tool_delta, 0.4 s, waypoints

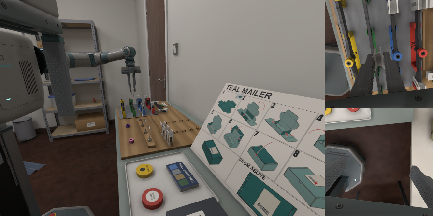R -167 75 188, 0 100 0, 6 0 -100, 128. L -222 192 1111, 1 100 -1, 95 0 30, 19. Base. Camera 352, -1 29 96, 100 3 0

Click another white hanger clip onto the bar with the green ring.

R500500500500500500500 L594483519500501500481 B500500500
